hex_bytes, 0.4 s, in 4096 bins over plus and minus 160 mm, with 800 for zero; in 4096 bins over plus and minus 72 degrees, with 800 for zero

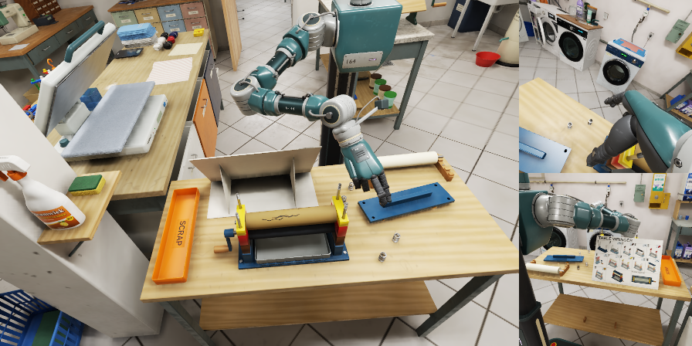R 253 554 480, 32 95 3, 19 -3 -98, 96, tips 15 -12 123, 24 103 125, 6 107 125, -10 41 66, -21 39 59. Base. Camera 1630, -7 71 70, 100 10 0

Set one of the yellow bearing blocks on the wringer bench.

4888556B07E688D8B8000800800800800800800800800800800800800800800800800800800
